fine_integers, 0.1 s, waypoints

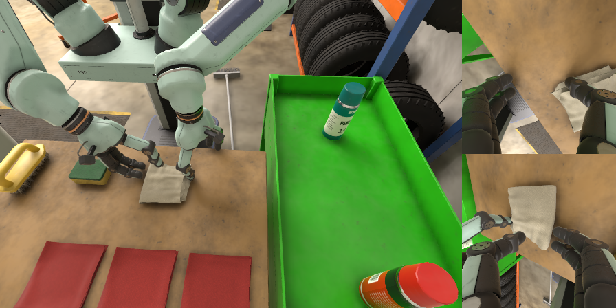R 552 166 847, -2 50 -87, 3 -87 -50, 51, tips 0 -37 176, 15 36 178, -15 36 178. L 503 311 825, -5 2 -100, 90 -42 -5, 99, tips 0 62 177, 15 -60 178, -15 -60 178. Camera 872 433 1345, -60 -6 -80, -8 100 -2
55210,16631,84662,-26187,-510,107,5087,0,-3726,17638,1517,3605,17805,-1517,3618,17820,50288,31111,82533,-26155,-16650,434,9916,0,6186,17702,1517,-5987,17837,-1517,-5974,17847

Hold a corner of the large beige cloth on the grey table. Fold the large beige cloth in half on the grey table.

55190,17502,84645,-26188,-503,105,5068,0,-3771,17631,1517,3567,17797,-1517,3580,17813,50355,31107,82602,-26160,-16638,437,9976,0,6215,17701,1517,-6027,17835,-1517,-6014,17846
